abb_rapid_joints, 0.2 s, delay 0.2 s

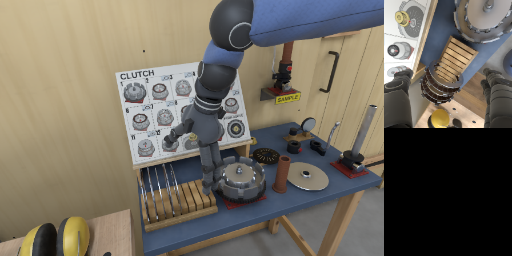R joints 110 18 -106 91 -64 10 -31, 870 73 165, 21 22 -95, -93 -26 -27, 152, tips 0 -92 176, 15 90 178, -15 90 178. Torso joints 602. Base. Camera 438 233 535, 80 -33 -50, -41 -91 -6
MoveAbsJ [110.0,18.4,-106.1,91.2,-63.8,10.1,-31.3], vmax, fine, tool0;
g_MoveTo 152.3;
Set_thumb [0.0,-92.2,176.4];
Set_index [15.2,90.2,178.2];
Set_middle [-15.2,90.5,178.0];
Set_torso [602.4];
Set_base [0.0,0.0,0.0];

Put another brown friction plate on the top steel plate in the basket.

MoveAbsJ [101.0,22.1,-98.0,87.8,-54.8,14.9,-16.1], vmax, fine, tool0;
Set_thumb [0.0,-92.0,176.3];
Set_middle [-15.2,90.8,177.8];
